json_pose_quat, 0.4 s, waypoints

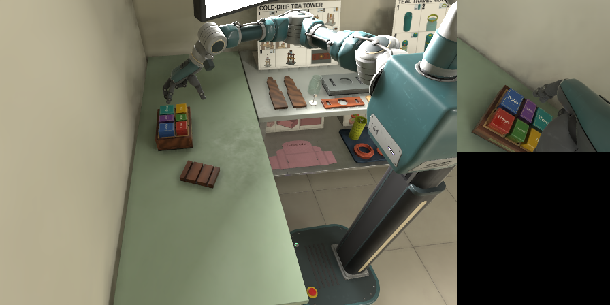R 574 -372 198, -1 0 -100, 100 -4 -1, 96, tips 15 -13 123, 24 106 124, 7 106 125, -10 41 66, -21 39 60. Base. Camera 544 430 787, -10 -66 -74, -99 15 0
{"arm": {"position": [0.574, -0.372, 0.198], "rotation": [0.003, -0.720, -0.694, 0.002], "gripper": 0.096, "thumb": [0.015, -0.013, 0.123], "index": [0.024, 0.106, 0.124], "middle": [0.007, 0.106, 0.125], "ring": [-0.010, 0.041, 0.066], "little": [-0.021, 0.039, 0.060]}, "base": [0.000, 0.000, 0.000]}

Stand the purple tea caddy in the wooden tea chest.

{"done": true}
